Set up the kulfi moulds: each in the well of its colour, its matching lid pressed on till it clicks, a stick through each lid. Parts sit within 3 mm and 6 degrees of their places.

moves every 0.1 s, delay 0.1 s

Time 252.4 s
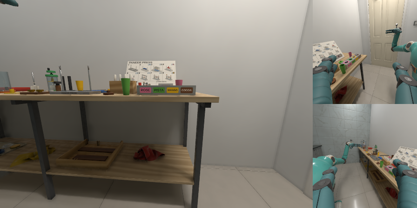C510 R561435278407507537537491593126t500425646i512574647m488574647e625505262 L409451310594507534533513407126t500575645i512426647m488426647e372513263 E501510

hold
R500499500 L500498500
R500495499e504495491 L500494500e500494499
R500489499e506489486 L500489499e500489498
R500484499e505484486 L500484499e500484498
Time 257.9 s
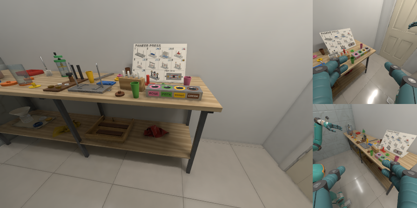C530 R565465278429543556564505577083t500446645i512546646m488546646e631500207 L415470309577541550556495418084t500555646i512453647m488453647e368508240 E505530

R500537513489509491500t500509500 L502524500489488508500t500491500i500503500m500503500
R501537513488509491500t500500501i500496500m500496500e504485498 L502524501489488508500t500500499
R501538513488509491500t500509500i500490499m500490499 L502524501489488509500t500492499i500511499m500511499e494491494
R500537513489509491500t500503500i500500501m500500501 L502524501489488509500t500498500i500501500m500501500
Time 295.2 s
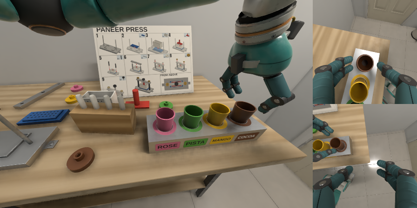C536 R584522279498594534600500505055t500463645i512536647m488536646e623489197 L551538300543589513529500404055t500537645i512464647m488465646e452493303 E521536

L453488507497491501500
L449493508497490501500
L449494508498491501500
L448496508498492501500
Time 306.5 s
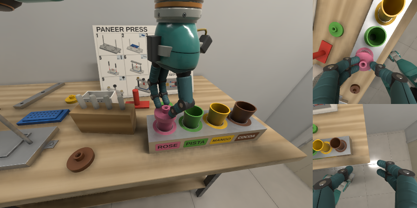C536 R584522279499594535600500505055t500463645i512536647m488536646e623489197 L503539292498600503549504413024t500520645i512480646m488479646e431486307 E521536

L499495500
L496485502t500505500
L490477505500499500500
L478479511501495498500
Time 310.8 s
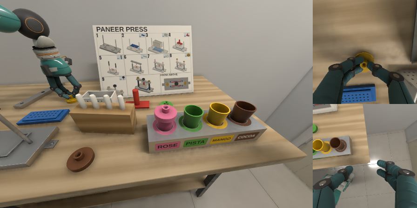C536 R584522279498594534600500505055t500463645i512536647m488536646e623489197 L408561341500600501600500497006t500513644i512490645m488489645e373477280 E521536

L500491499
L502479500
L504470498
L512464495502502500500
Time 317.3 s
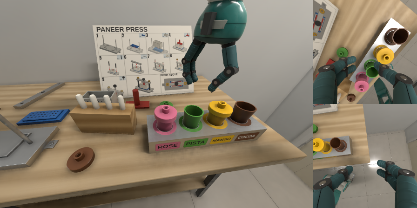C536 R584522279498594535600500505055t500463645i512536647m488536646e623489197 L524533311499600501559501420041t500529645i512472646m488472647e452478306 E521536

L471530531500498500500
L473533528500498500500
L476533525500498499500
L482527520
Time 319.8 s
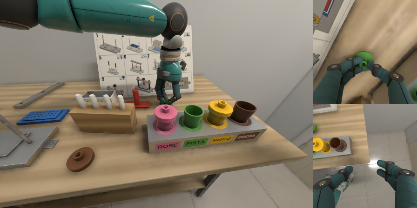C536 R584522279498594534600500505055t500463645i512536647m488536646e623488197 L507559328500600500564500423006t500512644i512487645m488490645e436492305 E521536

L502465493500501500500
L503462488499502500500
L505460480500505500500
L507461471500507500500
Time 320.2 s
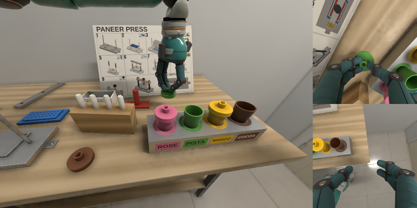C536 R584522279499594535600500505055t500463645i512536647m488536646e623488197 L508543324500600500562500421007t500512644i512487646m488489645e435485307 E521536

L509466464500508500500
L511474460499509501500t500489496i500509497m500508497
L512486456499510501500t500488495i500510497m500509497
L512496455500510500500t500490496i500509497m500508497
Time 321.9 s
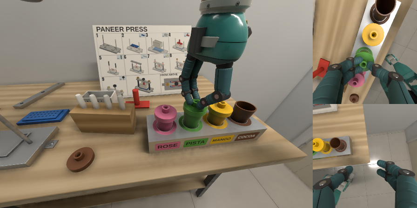C536 R584522279499594534600500505055t500463645i512536647m488536646e623488197 L520538294501600502541501409007t500512644i512487646m488489646e445483307 E521536

L500509500
L500509500
L500512500t500488495i500510496m500509497
Lt500487494i500511496m500511496
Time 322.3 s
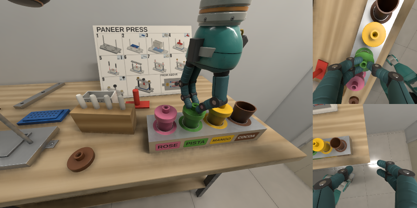C536 R584522279499594535600500505055t500463645i512536647m488536646e623489197 L520540295502600502541501409006t500512644i512487646m488489645e445484307 E521536

hold
Lt500486494
hold
L499510500t500490496i500508497m500508497
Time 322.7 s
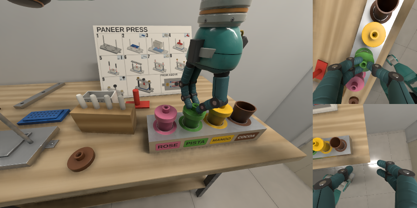C536 R584523279498594534600500505055t500463645i512536647m488536646e623489197 L520540295502600502541501409006t500512644i512487646m488489645e446484307 E521536

L499504500t500497499i500503499m500503499
L499499500t500501500i500499500m500499500
L500498501t500502500i500498500m500498500
L500498500t500503500i500497500m500497500
Lt500504500i500496500m500496500
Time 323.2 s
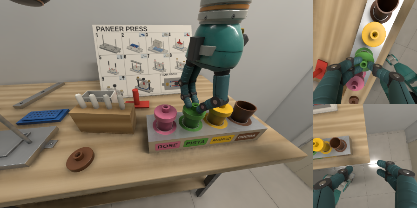C536 R584522279498594534600500505055t500463645i512536647m488536646e623488197 L520540294501600502541501409010t500514644i512486646m488488645e445484307 E521536

Lt500506501i500495501m500493501
Lt500505501
Lt500504501
hold
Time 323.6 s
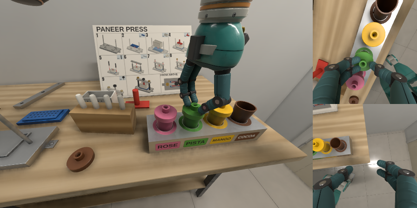C536 R584522279499594535600500505055t500463645i512536647m488536646e623488197 L520539294502600502541501409020t500519645i512481647m488482646e445484307 E521536

L500499500i500499500
L499496500m500499500
L497485502
L492474505
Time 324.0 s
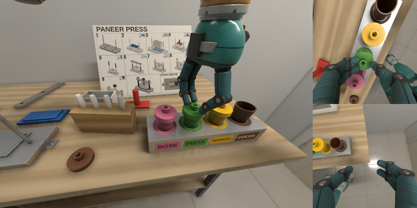C536 R584522279499594535600500505055t500463645i512536647m488536646e623488197 L519538294501600502541501409024t500521645i512480647m488480646e445483307 E521536

L481472510502497497500
L469476516504494494500
L459480521505492493500
L455482524505490492500
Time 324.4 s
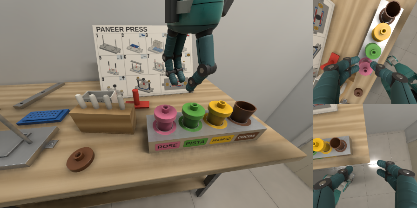C536 R584522279498594535600500505055t500463645i512536647m488536646e623488197 L509526300507599507546503411024t500521645i512480647m488480646e435477308 E521536

L455483524505490492500
L455483524505491492500
L455484525505492492500
L455484525505491492500
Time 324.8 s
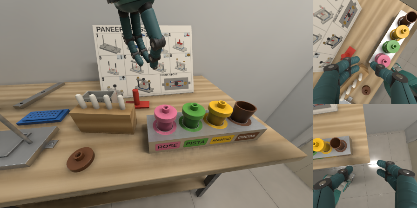C536 R584522279498594535600500505055t500463645i512536647m488536646e623488197 L490518311519597516559502419024t500521645i512480647m488480646e408473304 E521536

L456484523505491493500
L459485521505492494500
L469488517504494495500
L480492511502496496500
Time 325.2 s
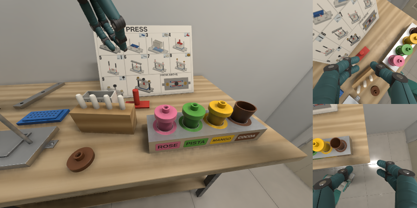C536 R584522279498594535600500505055t500463645i512536647m488536646e623488197 L472511322526593526569501428024t500521645i512480647m488480646e386467292 E521536

L490497506
hold
hold
hold
E492500
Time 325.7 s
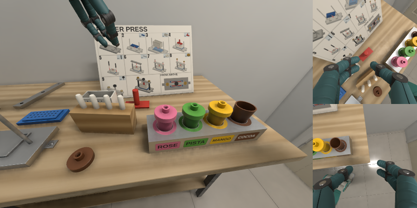C536 R584522279498594534600500505055t500463645i512536647m488536646e623488197 L468510324528592528571500429024t500521645i512480647m488480646e380464288 E521536

E470500
E437500
E404500
E381500
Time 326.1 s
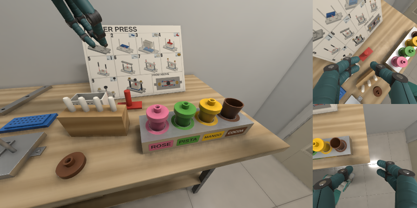C536 R578522288495594534599500516055t500463645i512536647m488536646e626488211 L457510320524592531578500438024t500521645i512480647m488480646e374464274 E514536

E373500
E381500
E405500
E441500
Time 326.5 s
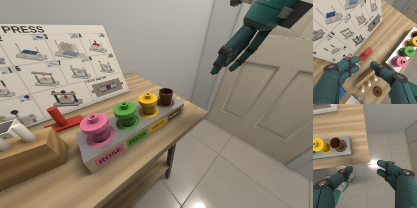C536 R536522320478594527578500563055t500463645i512536647m488536646e616488278 L415510287506592539599500485024t500521645i512480647m488480646e366464206 E484536

hold
hold
hold
hold
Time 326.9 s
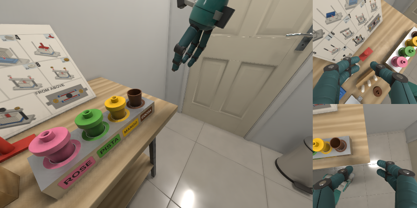C536 R516522326473594522564500577055t500463645i512536647m488536646e603488300 L404510270498592539600500505024t500521645i512480647m488480646e372464180 E473536

hold
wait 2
B496502507
B488506520
B478510534
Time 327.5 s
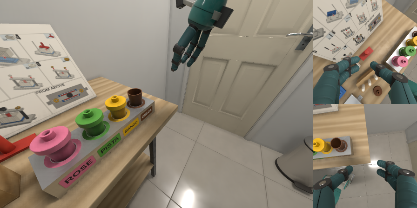C537 R516522326473594522563500577055t500463645i512536647m488536646e603488300 L404510269498592539600500506024t500521645i512480647m488480646e372464181 E473536

B470514547
B463517558
B458518565
B455519570
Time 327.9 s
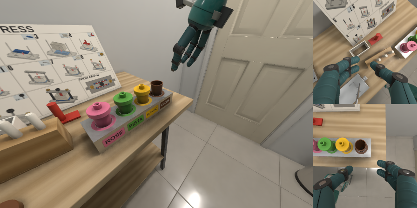C536 R516522326473594522563500577055t500463645i512536647m488536646e605488301 L404510269498592539600500506024t500521645i512480647m488480646e372464186 E473536

B455519571
B456519569
B459518564
B465516556
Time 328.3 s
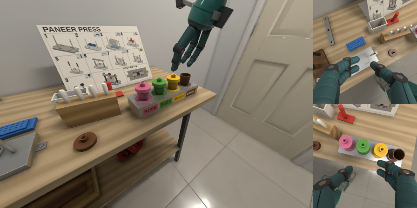C536 R516522326473594522563500577055t500463645i512536647m488536646e605489301 L404510269498592540600500506024t500521645i512480647m488480646e372464186 E473536

B472512546
B480509532
B489505518
hold
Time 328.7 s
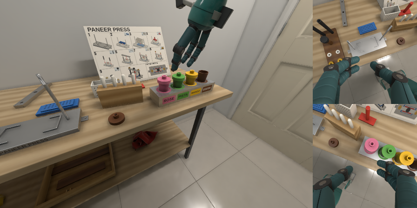C536 R516522326473594522563500577055t500463645i512536647m488536646e603489301 L404510269498592540600500506024t500521645i512480647m488480646e372464182 E473536

hold
hold
hold
hold
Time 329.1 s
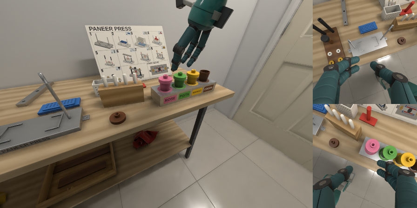C536 R516522326473594522563500577055t500463645i512536647m488536646e602488300 L404510269498592539600500506024t500521645i512480647m488480646e372464179 E473536

hold
hold
hold
hold
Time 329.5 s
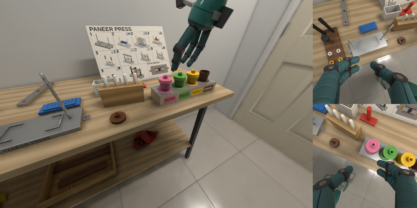C536 R516522326473594522563500577055t500463645i512536647m488536646e602488301 L404510269498592539600500506024t500521645i512480647m488480646e373464180 E473536

R490505497499500499500t500503500i500496500m500497500
R479512494498500497500t500505500i500495500m500495500
R469518493496500495500t500505500i500495500
R463522491495500494500t500505500i500495500m500495500
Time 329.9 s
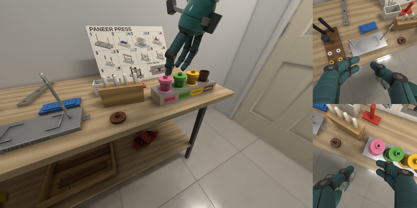C536 R510526324476595520563500577049t500466646i512533647m488533646e597491303 L404510269498592539600500506024t500521645i512480647m488480646e372464180 E473536

R460524489495500494500t500503500i500498500m500498500
R460524489495500494500t500509498i500493498m500494499
R460524489495500494500t500503499i500497499m500498500
R459524490496501494500t500499500i500499500
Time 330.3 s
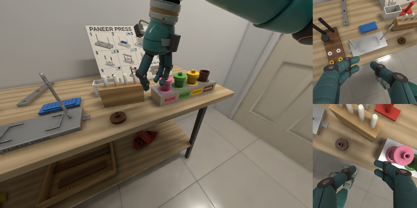C536 R492536320486598512563500577038t500473645i512528646m488528646e576498308 L404510269498592539600500506024t500521645i512480647m488480646e373464180 E473536

R459524490496501494500
R460523489495500495500
R462523490495500495500
R465521491496500495500
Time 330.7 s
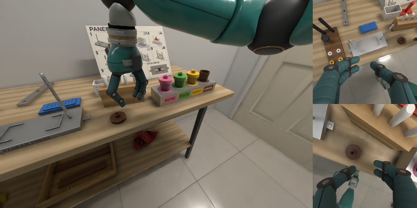C536 R475547315495600504564500577040t500471645i512528646m488528646e554503308 L404510269498592539600500506024t500521645i512480647m488480646e373464180 E473536

R473516493498500497500
R483510495499500498500
R493505498499500499500
R498501500
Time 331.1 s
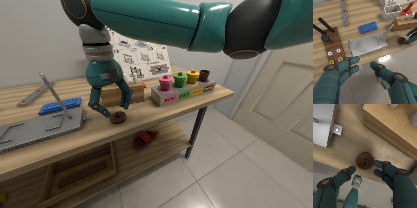C536 R464553312501600500564499577040t500470645i512528646m488528646e539504305 L404510269498592539600500506024t500521645i512480647m488480646e373464180 E473536

hold
hold
R500506500t500508500i500492500m500492500
R499512501t500511500i500488500m500489500
R499512501t500511500i500488500m500488500
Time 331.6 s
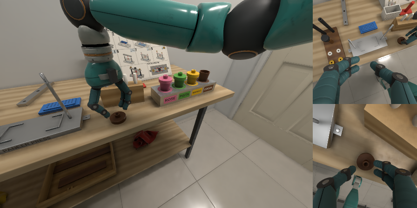C536 R464554312500600500564500577038t500472645i512527647m488527646e538505304 L404510269498592539600500506024t500521645i512480647m488480646e373464180 E473536

R499510500500500501500t500511500i500488500m500488500e502501500
R500506500t500502499i500498499m500498499
Rt500508497i500494498m500494498
R500502500t500514494i500490496m500490496
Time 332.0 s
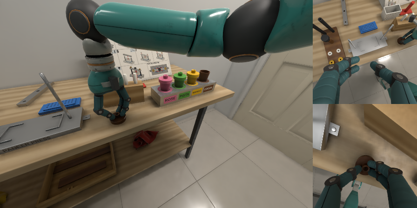C536 R464558313500600500564500577012t500484645i512514647m488514646e539506304 L404510269498592539600500506024t500521645i512480647m488480646e373464180 E473536

R500503500t500517494i500487496m500487496
Ri500488496
Rm500491497
Rt500513494
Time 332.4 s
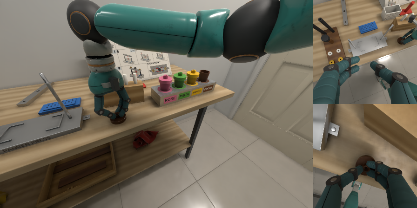C536 R464559313499600500564500577006t500488644i512512645m488511645e539506304 L404510269498592539600500506024t500521645i512480647m488480646e373464180 E473536

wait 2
R500498500
R501492500
R504481502
R509472506t500514494i500487495m500490496
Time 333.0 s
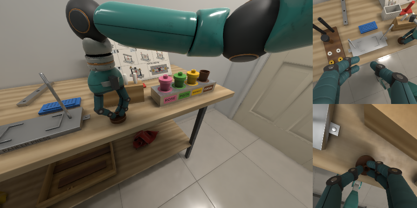C536 R464557313499600500564500577006t500488644i512512646m488511645e539505304 L404510269498592539600500506024t500521645i512480647m488480646e373464180 E473536

R519468511502503503500
R529467516505506506500
R537468519507507508500
R539469520509507509500
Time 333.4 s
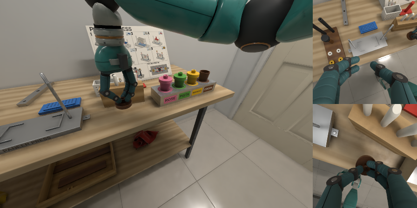C536 R472544317495600504567500574006t500488644i512512646m488511645e549501308 L404510269498592539600500506024t500521645i512480647m488480646e373464180 E473536

R539470520510507509500
R540472520509507508500e550488500
R541474522507508507500e549486498
R542477523506508505500e545486495
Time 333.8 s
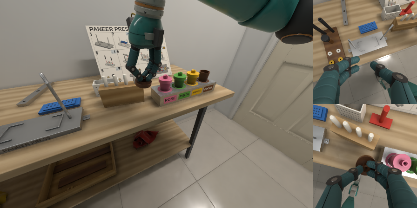C536 R489530326482596520575500566006t500488644i512512646m488511645e571497310 L404510269498592539600500506024t500521645i512480647m488480646e373464180 E473536

R543481524503508502500e540486492
R544484525501508500500e536485491
R545491526497508498500e531485492
R546498527494508496500
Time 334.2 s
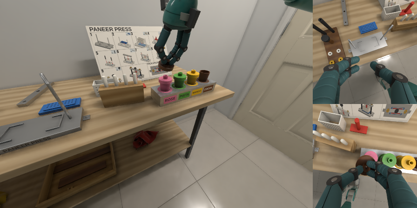C536 R508521337480594528582501557006t500488644i512512646m488511645e590491306 L404510269498592540600500506024t500521645i512480647m488480646e373464180 E473536

R546501527492508494500
R546506527489509493500
R545512527488509493500
R545515526488508494500
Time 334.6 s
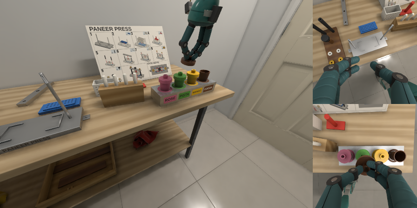C536 R529522349491598517589501546006t500488644i512512646m488511645e598486304 L404510269498592539600500506024t500521645i512480647m488480646e372464180 E473536

R544515525489508495500
R541514524492507496500
R532511518496505497500
R521507512499504498500
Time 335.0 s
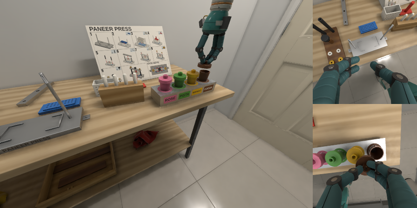C536 R548528359498600501594501535006t500488644i512512646m488511645e598485304 L404510269498592539600500506024t500521645i512480647m488480646e372464180 E473536

R510503506
R503501501
hold
R500500500
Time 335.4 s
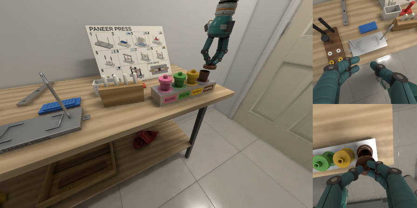C536 R554530362500600500595500531006t500488644i512512646m488511645e599485304 L404510269498592539600500506024t500521645i512480647m488480646e372464180 E473536

R499501501
R497504507502500500500
R494507512503500500500
R495509510
